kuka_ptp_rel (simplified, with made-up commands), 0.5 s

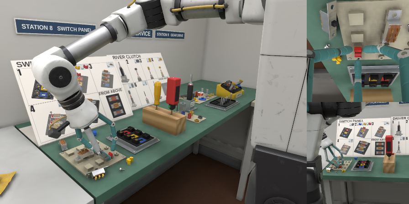R joints 93 9 -119 84 -88 88 -66, 453 -57 31, -8 -45 -89, 77 -59 23, 25, tips 0 -19 199, 16 9 199, -16 10 200. Torso joints 375. Camera 32 340 377, 52 -80 -30, -83 -55 4

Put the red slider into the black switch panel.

PTP_REL {A1 0.02, A2 -0.05, A3 -0.06, A4 -0.05, A5 0.06, A6 -0.04, A7 -0.01}
GRIP(13.9)
SET_thumb({thumb_x 0.0, thumb_y 4.1, thumb_z 0.0})
SET_index({index_x -5.1, index_y -3.1, index_z -1.1})
SET_middle({middle_x 6.3, middle_y -4.7, middle_z -1.0})
